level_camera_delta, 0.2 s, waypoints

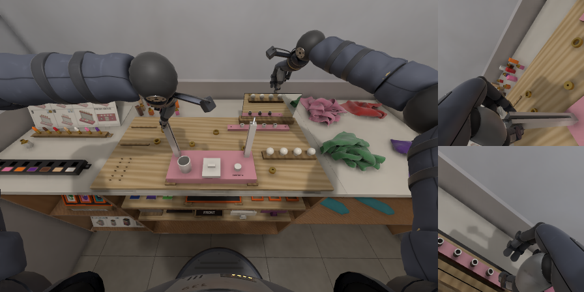R 246 304 618, -1 100 10, 1 -10 100, 24, tips 15 28 124, 23 67 125, 6 67 125, -10 41 66, -22 39 60. L -166 282 359, -39 92 6, -2 6 -100, 8, tips 16 -29 124, 16 -60 126, 7 -45 62, -10 -43 56, -22 -42 51. Base. Head 0 48. Camera 1306, 0 74 67, 100 0 0

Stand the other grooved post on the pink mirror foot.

R500500500t500499500m500500500r500500500l500500500 L502502504499500501492t500491498i501509498m500500500r500500500l500500500 B500500500
